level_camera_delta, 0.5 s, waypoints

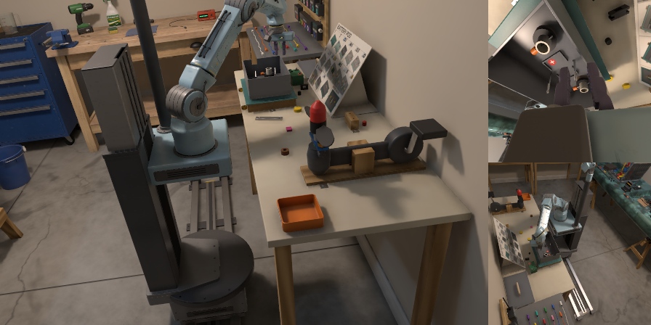R 94 538 1799, -1 100 -3, 96 0 -28, 23. Base. Camera 1539, -6 52 85, 99 11 0

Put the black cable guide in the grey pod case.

R551517483493418499500 B500500500
